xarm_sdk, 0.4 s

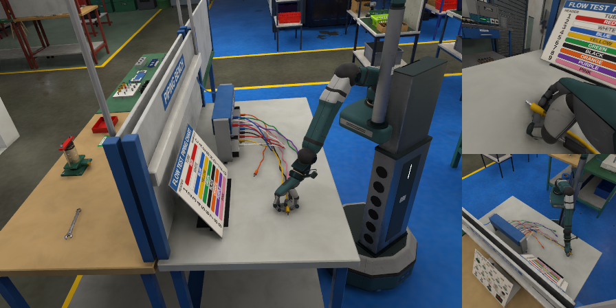R -76 692 -4, -44 20 -88, 41 91 0, 9, tips 18 30 106, 18 64 107, 6 43 74. Base. Camera -842 1355 964, 72 -41 -55, -54 -84 -9
arm.set_servo_cartesian([-76.4, 692.0, -3.8, 179.9, -28.9, 155.9])
arm.set_gripper_position(80)
arm.move_thumb(17.9, 29.6, 105.7)
arm.move_index(17.9, 64.2, 107.3)
arm.move_middle(6.3, 43.1, 74.2)
base.move(0.0, 0.0, 0.0)

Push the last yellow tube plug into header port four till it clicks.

arm.set_servo_cartesian([-76.6, 691.5, -6.0, 180.0, -28.8, 155.8])
arm.set_gripper_position(12)
arm.move_thumb(17.9, 33.6, 106.7)
arm.move_index(18.9, 56.7, 108.0)
arm.move_middle(6.3, 43.2, 74.4)
